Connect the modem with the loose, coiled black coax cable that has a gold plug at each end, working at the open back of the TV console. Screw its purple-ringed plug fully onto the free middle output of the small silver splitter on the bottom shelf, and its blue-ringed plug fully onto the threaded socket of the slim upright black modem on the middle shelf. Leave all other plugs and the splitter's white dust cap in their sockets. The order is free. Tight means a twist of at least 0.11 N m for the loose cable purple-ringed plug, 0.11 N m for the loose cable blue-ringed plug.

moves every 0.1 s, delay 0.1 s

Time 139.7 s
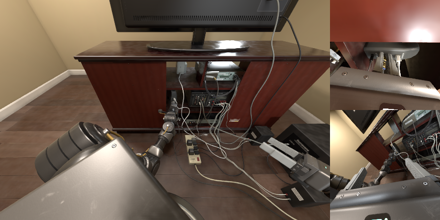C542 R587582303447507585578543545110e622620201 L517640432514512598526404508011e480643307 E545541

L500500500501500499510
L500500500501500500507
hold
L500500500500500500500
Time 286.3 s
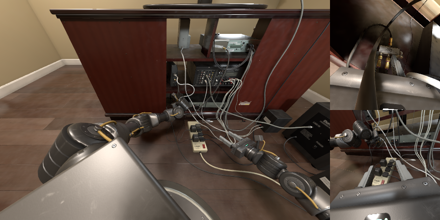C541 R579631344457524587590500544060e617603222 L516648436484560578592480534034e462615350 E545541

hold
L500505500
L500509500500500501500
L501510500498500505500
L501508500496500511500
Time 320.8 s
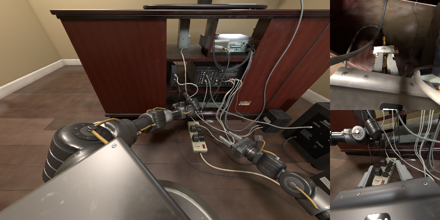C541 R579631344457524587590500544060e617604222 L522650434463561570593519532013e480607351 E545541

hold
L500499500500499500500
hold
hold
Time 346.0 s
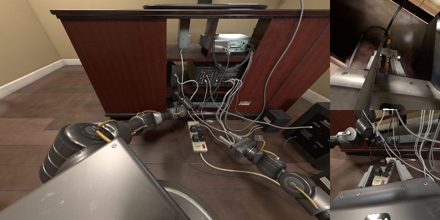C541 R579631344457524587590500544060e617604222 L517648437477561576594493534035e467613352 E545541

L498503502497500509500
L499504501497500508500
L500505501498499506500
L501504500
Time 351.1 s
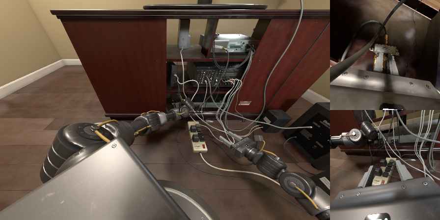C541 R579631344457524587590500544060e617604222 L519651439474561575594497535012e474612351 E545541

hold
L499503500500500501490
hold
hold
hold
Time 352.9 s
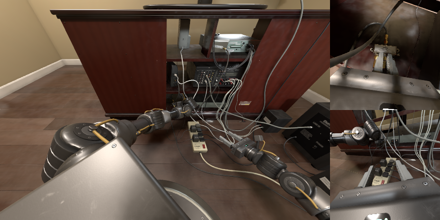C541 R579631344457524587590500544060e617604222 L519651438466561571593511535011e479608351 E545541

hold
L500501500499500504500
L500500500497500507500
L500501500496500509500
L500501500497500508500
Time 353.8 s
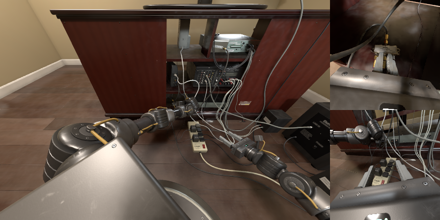C541 R579631344457524587590500544060e617604222 L519651439459560569591524534011e485605351 E545541

hold
hold
hold
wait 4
L500501500499501503500
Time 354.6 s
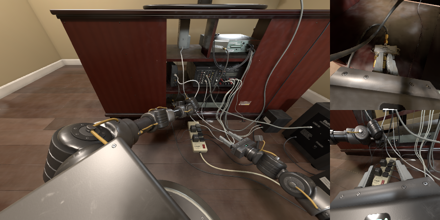C541 R579631344457524587590500544060e617604222 L519651439459560569591523534011e485605351 E545541

L500501500498501505500
L500501500498500505500
hold
hold
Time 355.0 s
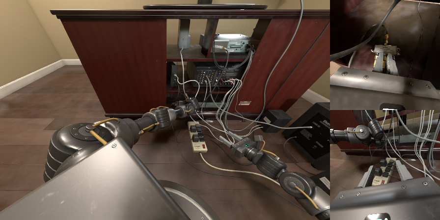C541 R579631344457524587590500544060e617604222 L519651439456559568590528534011e487604351 E545541

hold
hold
L500501500498500504500
L500501500497500507500
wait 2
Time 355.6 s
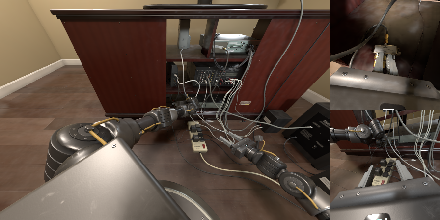C541 R579631344457524587590500544060e617604222 L519651439454559567589532533011e490602350 E545541

L500502499
hold
hold
L500501499500501501510
L500501499500501500500
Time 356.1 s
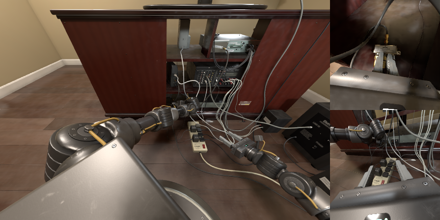C541 R579631344457524587590500544060e617604222 L519651439453558566588533533011e491602350 E545541

L499501499500500499500
L499501500500500498500
L500501500503500493500
L500501500505500488492
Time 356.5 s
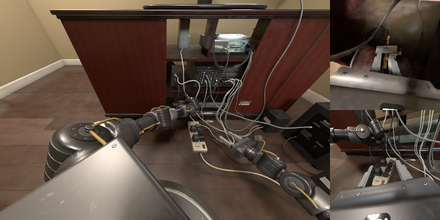C541 R579631344457524587590500544060e617604222 L519651438455559567589531533020e489603351 E545541

L500500499505500487500
L500500498503500490500
L500498498502500494500
L501496498
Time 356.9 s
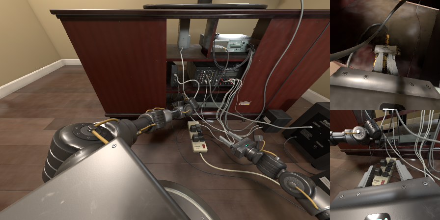C541 R579631344457524587590500544060e617604222 L519651438463561570593517534012e481607351 E545541

hold
L500498499
hold
hold
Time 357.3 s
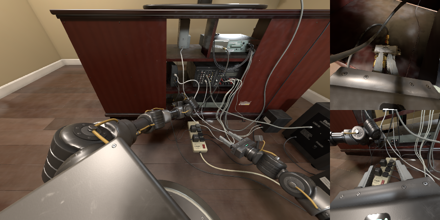C541 R579631344457524587590500544060e617604222 L519650437464561571593515534012e480608351 E545541

hold
L500501501501500499500
L500503501501500497500
L499504501502500495500
L500502501502500494500
L500502500
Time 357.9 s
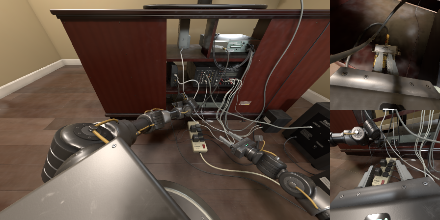C541 R579631344457524587590500544060e617604222 L519651437466561571593511534012e479609351 E545541

L500501499
L501500497
L501498496500500499500
hold
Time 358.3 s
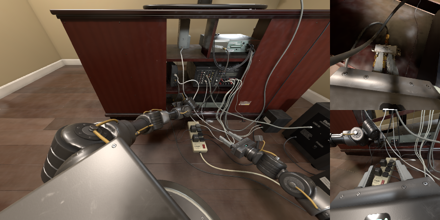C541 R579631344457524587590500544060e617604222 L519651437468561572594508534012e477609351 E545541

hold
hold
hold
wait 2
L500498500
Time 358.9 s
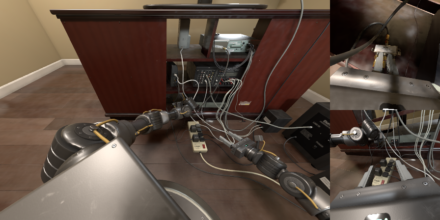C541 R579631344457524587590500544060e617604222 L520650436468562572594508534012e477610351 E545541

hold
hold
hold
L500501500499500504494
L500502501498500508494
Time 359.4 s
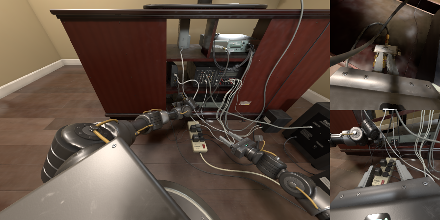C541 R579631344457524587590500544060e617604222 L520650436468562572594508534012e477609351 E545541

L501503501497500509494
L501502501497500508510
L500501500498500505500
L500500500
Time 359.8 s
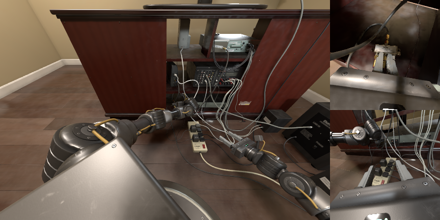C541 R579631344457524587590500544060e617604222 L520651437462561570592518534011e482607351 E545541

hold
hold
L501498499
L501497498
L501496497
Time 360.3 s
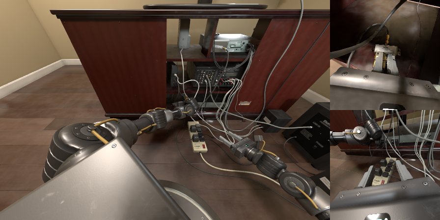C541 R579631344457524587590500544060e617604222 L520651437461561569592520534013e483607351 E545541

L501496496
hold
L500498499
hold
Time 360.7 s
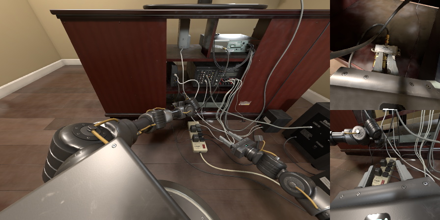C541 R579631344457524587590500544060e617604222 L520650436461561569592520534013e482607351 E545541

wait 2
L500501501500501500500
L500502502500503501500
L500504502500504501500
L500504502500504503500
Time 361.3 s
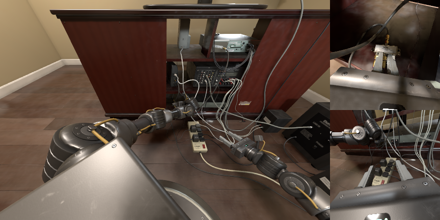C541 R579631344457524587590500544060e617604222 L520650436462561570592520532013e481607351 E545541

L500503501498502507500
L500501500497501512500
L501501498496500515500
L501503497495500515500
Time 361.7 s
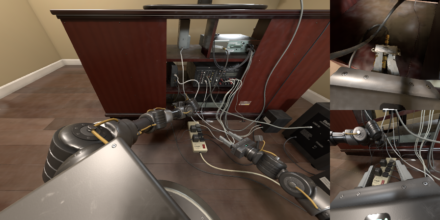C541 R579631344457524587590500544060e617604222 L520651437460559570592528529014e484606351 E545541

L500503497496500510500
L500504498
hold
hold
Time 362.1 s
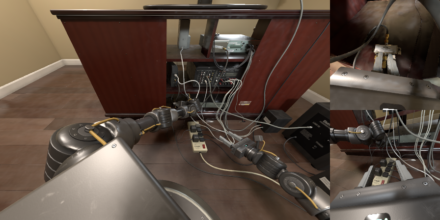C541 R579631344457524587590500544060e617604222 L521651437453556568587540528014e490603350 E545541

hold
hold
L499503499501500495500
L499502499503501488500
L498502500505501482500
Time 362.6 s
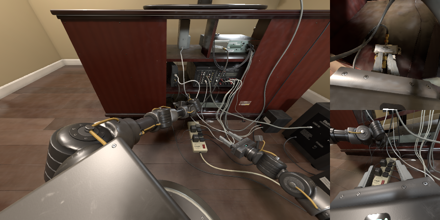C541 R579631344457524587590500544060e617604222 L521651436454557568588538528014e489604350 E545541

L498500501506500482503
L499499501504499487500
L499500500503500493500
L500501499503500491500
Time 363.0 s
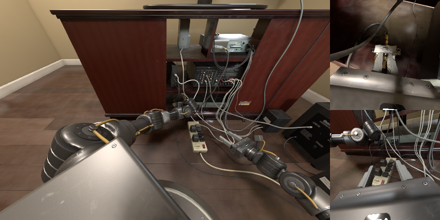C541 R579631344457524587590500544060e617604222 L520651436467561572594516529014e478609351 E545541

L500502498504500487500
L500502498503500489500
hold
L499503499
